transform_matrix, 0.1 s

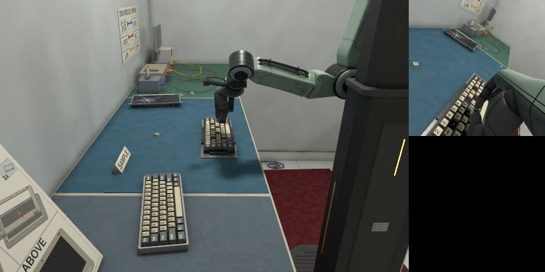R 138 461 84, 2 9 -100, 100 9 3, 3, tips 22 39 129, 24 69 132, 8 54 76, -13 52 67. Base. Camera -941 527 505, 91 -1 -41, -1 -100 0
matrix: -0.093 0.995 0.024 0.138 0.992 0.091 0.090 0.461 0.088 0.032 -0.996 0.084; gripper: 0.003; thumb: 0.022 0.039 0.129; index: 0.024 0.069 0.132; middle: 0.008 0.054 0.076; ring: -0.013 0.052 0.067
base: 0.000 0.000 0.000

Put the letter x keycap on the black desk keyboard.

matrix: 0.065 0.998 0.004 0.118 0.998 -0.065 0.001 0.444 0.001 0.004 -1.000 0.059; gripper: 0.001; thumb: 0.023 0.046 0.126; index: 0.025 0.063 0.129
